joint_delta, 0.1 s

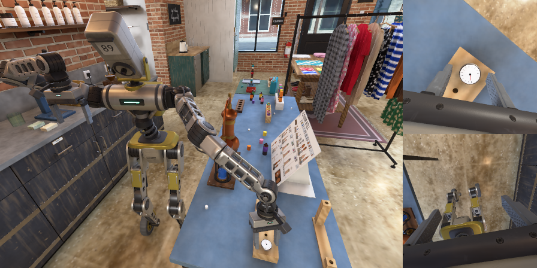R joints 133 41 -95 114 -50 98 -106, 315 -135 436, 0 0 -100, 0 -100 0, 110. L joints 85 22 128 46 82 52 -57, 496 587 57, 25 7 -97, 26 -97 0, 62. Torso joints 454. Base. Camera 910 436 751, -85 -13 -51, -12 99 -4

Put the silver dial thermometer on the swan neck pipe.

L500500500500500500500460 B500500500
